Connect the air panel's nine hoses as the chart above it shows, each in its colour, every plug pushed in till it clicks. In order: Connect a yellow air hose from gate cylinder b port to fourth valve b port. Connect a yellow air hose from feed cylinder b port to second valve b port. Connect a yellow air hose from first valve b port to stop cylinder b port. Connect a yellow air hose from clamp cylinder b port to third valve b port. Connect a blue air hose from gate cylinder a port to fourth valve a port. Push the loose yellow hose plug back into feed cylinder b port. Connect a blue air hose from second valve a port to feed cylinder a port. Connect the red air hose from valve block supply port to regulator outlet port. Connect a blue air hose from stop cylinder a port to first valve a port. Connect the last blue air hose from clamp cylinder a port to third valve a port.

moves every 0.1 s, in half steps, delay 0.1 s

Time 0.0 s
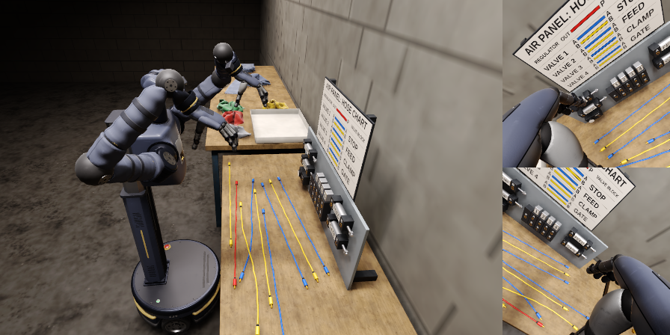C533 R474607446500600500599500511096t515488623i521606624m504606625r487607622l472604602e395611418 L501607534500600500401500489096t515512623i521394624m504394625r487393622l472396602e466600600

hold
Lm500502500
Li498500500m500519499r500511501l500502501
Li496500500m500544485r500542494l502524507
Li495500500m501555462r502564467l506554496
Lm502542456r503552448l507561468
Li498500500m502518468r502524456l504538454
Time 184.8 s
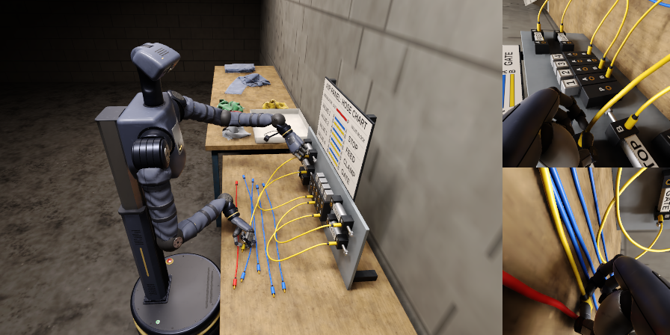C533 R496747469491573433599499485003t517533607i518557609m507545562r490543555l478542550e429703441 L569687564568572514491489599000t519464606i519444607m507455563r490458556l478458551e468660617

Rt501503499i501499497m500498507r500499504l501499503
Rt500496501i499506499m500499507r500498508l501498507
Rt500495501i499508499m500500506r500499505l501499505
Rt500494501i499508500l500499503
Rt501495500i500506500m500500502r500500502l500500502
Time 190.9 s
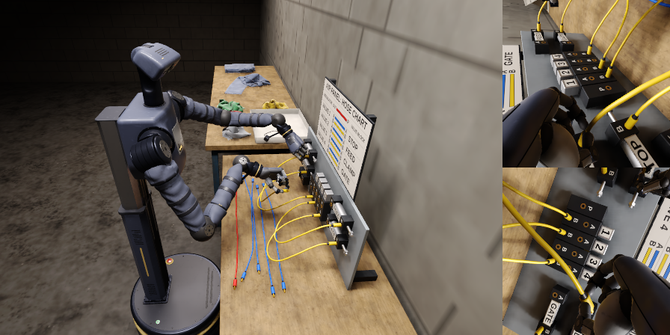C533 R542689495565542437566509574003t517534607i519558608m507546563r490543556l478542551e460695445 L569687564568572514491489599000t519464606i519444607m507455563r490458556l478458551e468660617

R547522515498462504500
R547526515498462504500
R547530515499460503500
R547536515499460503500
R546540514499462503500
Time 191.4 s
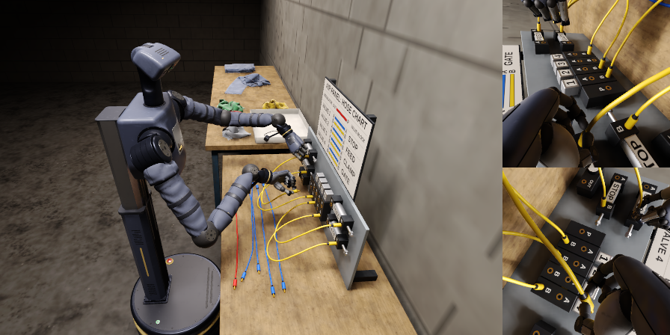C533 R553695500583542463536512593003t517534607i519558608m507546563r490543556l478542551e464689432 L569687564568572514491489599000t519464606i519444607m507455563r490458556l478458551e468660617

R546544514501464509500
R545548512503466517500
R543546508506470525500
R539546506505474530500
R536548506502478534500
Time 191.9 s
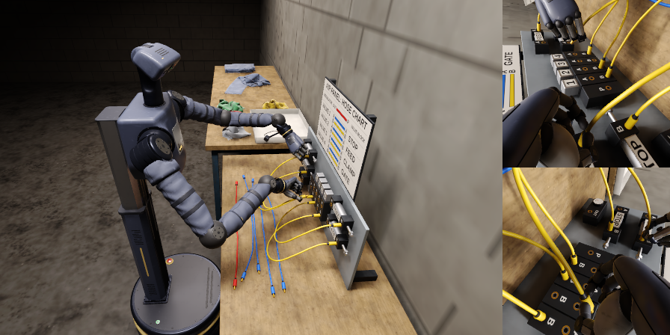C533 R562706504582556488506512599003t517534607i518558608m507546563r490543556l478542551e475678425 L569687564568572514491489599000t519464606i519444607m507455563r490458556l478458551e468660617

R535552504502482534500
R535556504503486531500
R534560505501492528500
R529556505500496519500
R522546505501498509500
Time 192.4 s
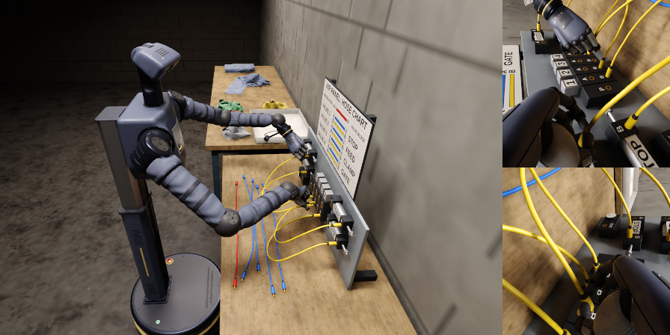C533 R569720505567574497493511599003t517534607i518558608m507546563r490543556l478542551e485669430 L569687564568572514491489599000t519464606i519444607m507455563r490458556l478458551e468660617

R514528503500500504500t503522485i505480485
Rt502518489i504483489m500500499r499501499l500501499
Rt501514492i503487492m500500498
Rt500512493i502489493m500500499
hold
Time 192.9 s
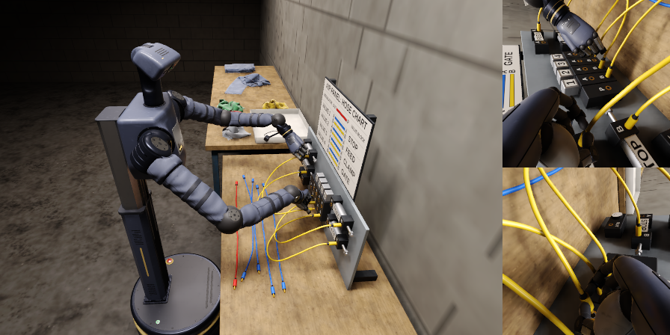C533 R570722505566575497493510599003t517534607i518558608m507546562r490544555l478542550e485670432 L569687564568572514491489599000t519464606i519444607m507455563r490458556l478458551e468660617

Rl500500501
hold
R506508501
hold
hold
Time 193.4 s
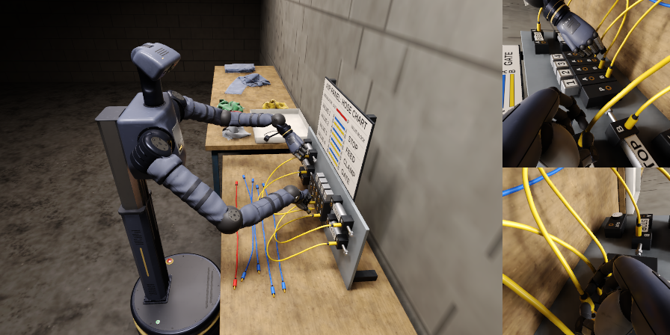C533 R570723505566575497493510599003t517534607i518558608m507546562r489544555l477543551e485670432 L569687564568572514491489599000t519464606i519444607m507455563r490458556l478458551e468660617

hold
R514506500500504500500
R520508502500506500500
R518508503501504502500
R517506501
R517504501t503515492i503486492m500500501r500499501l501499500
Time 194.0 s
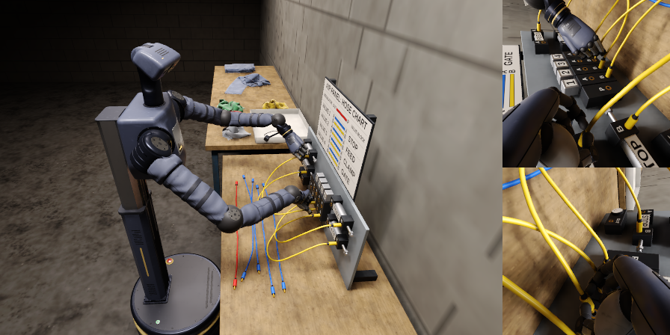C533 R572723505566575496496510599003t516534607i518558608m507546562r489544555l477543551e486670433 L569687564568572514491489599000t519464606i519444607m507455563r490458556l478458551e468660617

R517506504t503517490i503484490
R517506504t503519488i504482488
R515506502499502503500t503522487i504481487
R517506504499502513500t504524485i504479485
R518502503498504523500t504524484i504478484
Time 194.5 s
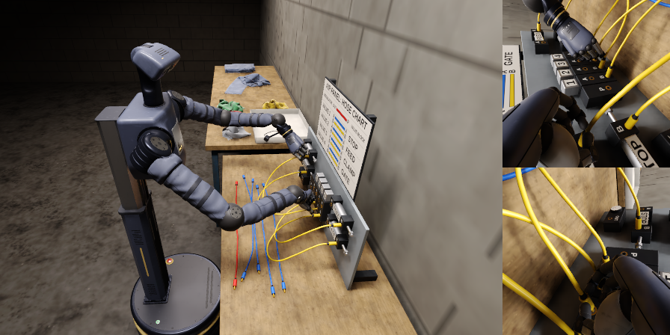C533 R574723505565576496496510599003t517534607i519558608m507546563r490543556l478542551e487669435 L569687564568572514491489599000t519464606i519444607m507455563r490458556l478458551e468660617

R517502504497502518500
hold
R513506501499502503500
hold
hold
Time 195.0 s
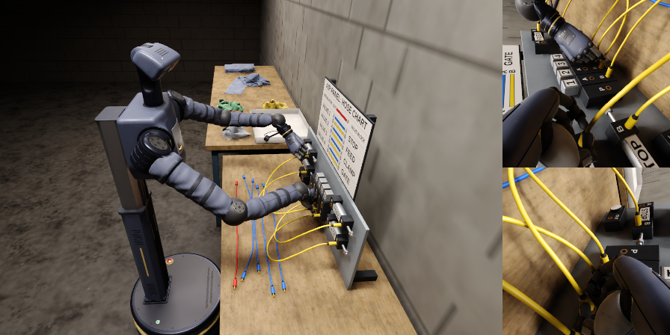C533 R574722505557582494496510599003t517534607i519558608m507546563r490543556l478542551e490667438 L569687564568572514491489599000t519464606i519444607m507455563r490458556l478458551e468660617

R517506501500500493500
R524506501501500483500
R528508499501500478500
R532506499499500479500
R531508500499500487500
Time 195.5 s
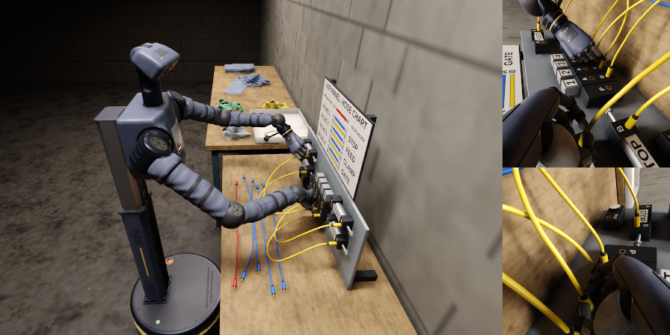C533 R576722505568574497495510599003t518534607i519557608m507546563r490543556l478542551e487669436 L569687564569571514491489599000t519464606i519444607m507455563r490458556l478458551e468660617

hold
hold
hold
hold
R513510501t501513493i501488493
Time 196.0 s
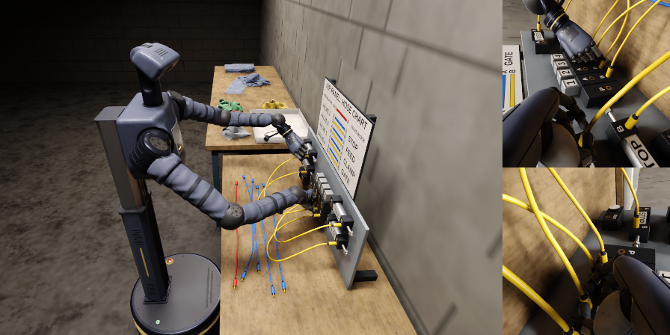C533 R576722505569572498494509599003t518534607i519557608m507546563r490543556l478542551e487669436 L569687564568571514491489599000t519464606i519444607m507455563r490458556l478458551e468660617

R500512500t500500499i500499500
R488510500t501498500i501501500
R477512500498504501500t501497500i501502499
R482510502
Rt500499500i500503500m500499502r500499501l500499501
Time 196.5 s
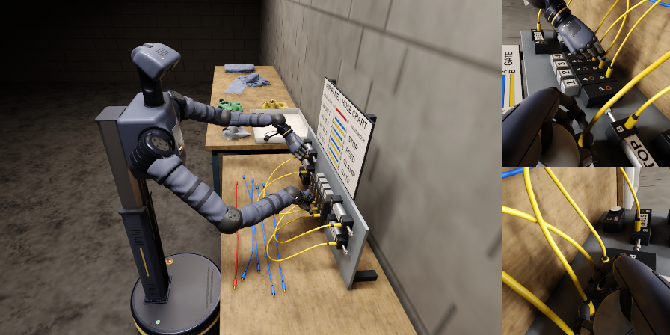C533 R572722505570571496496510599006t518531607i519559608m507546563r490543556l478542551e484671432 L569687564568572514491489599000t519464606i519444607m507455563r490458556l478458551e468660617

Rt499501500i499503500m500498506r500497503
Rt500502500i499502500m500498507r500498506l501498505
Rm500499507r500500505l501499504
R508506502t500506499i500495500m499500506r500500507l501499507
R511506503
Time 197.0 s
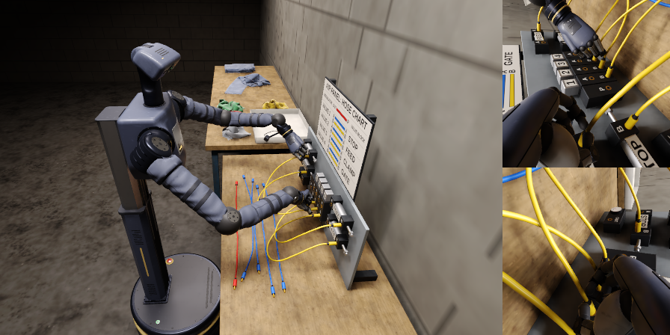C533 R572722505570571495496510599003t518534607i518560608m507543572r490541563l478539556e484671432 L569687564568572514491489599000t519464606i519444607m507455563r490458556l478458551e468660617

R513506501i500495500
R511506503t500497500i501495500m500500501
R513506501t500499499i500497499
R517506501t501510494i502489493m500500498r500500498l500500498
R522504498t502520488i504483487m500500497r500500497l501500497
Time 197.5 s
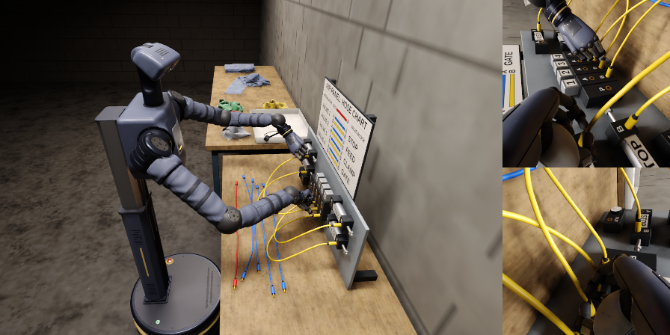C533 R573723505570572496496510599000t518534606i519555607m506543573r490540566l478539559e485671433 L569687564568572514491489599000t519464606i519444607m507455563r490458556l478458551e468660617

R528504496t503523486i505480485m500500497
R533504496m500500497r500500497l501501497
Rm500500497r500500497
Rm500500497l500500498
Ri504481488m500500497r500500497l500500498
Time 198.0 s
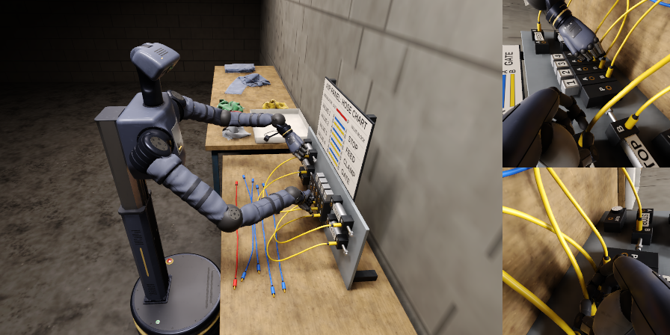C533 R574723505569572496495510599000t519537604i519554606m506543568r490540561l479540555e485671434 L569687564568572514491489599000t519464606i519444607m507455563r490458556l478458551e468660617

hold
Rm500500497r500501497l500501498
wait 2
R519504500500500500500t501519489i503483489l500500499 L512502504t501479485i504520486r500499500
R509504504t500509496i502492495m500500502r500500502l500500502 L498498501500500500500t500488492i502511493m500501504r500500503l501502502
R498492504t499498501i499505500m500500506r500499504l501499506 L489486497t498501498i499497499m500501506r500501504l501502506
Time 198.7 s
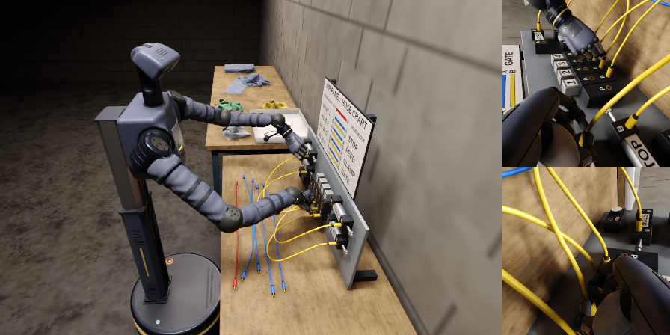C533 R574723505569572497495510599000t520538604i521553606m506543565r490541558l478541552e485671433 L568686564569571514491489599000t519464607i519444607m507455564r490458557l478458552e468660618

R484476505t498491504i497511502m500500509r500499508l500499505 L475470494t498507501i499491500m500502509r500502505l501502507
R465452505t497490504i494513502m500500506l500499502 L460448492t498510502i498488501m500500504
R452432502t498492502i496510501m500501504r500501503l500500502 L450440491t500508502i499492501m500500502r500500502l500501503
R443424488500504500500t499498499i498503500r500501502 L443458496500498500500t500503500i500498501m499499503r500500502l500500502
R440424476501508502500i500499500m500500501r500500501 L440488498500492500500t500500499r500500502
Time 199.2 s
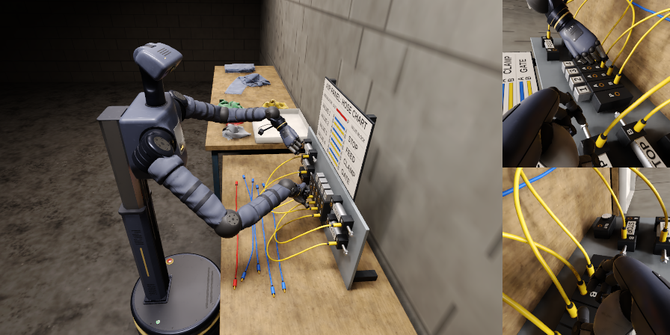C533 R564710505570572496496510599013t517528607i517567608m506544574r490540565l478540558e482670424 L558675563569571515490489599011t518472607i518434607m506457571r490459563l479461559e464657624

R444430460501516502500l500500501 L441508504498480501500m500500503r500500502
R449438449503526501500 L444514509497470499500r500500502
R456452445502532499500 L451520512497466499500r500500502
R463462441502534499500 L458522512497464499500
R471474438503534501500 L466526514497464499500
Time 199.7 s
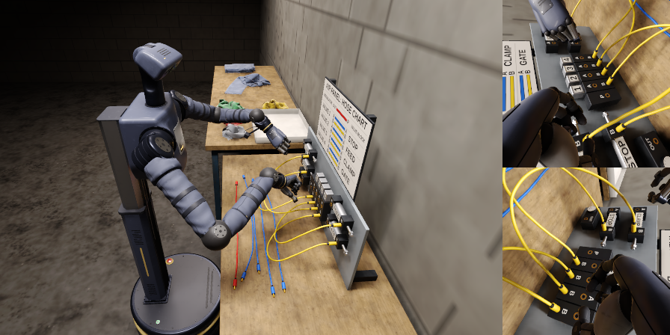C533 R551694492567572482519507598011t517528606i518565608m506543574r490540566l478540559e474669412 L544679565563571530465491593011t517471606i518435608m506457574r490460566l479461560e454661629

R475482438503532501500 L471528514497464499500
R479486440503532501500 L474530514497462499500
R481490439503534501500 L474530514497462499500
R482494438502534499500 L475530513497464499500
R483498440500532500500 L478530514497464499500
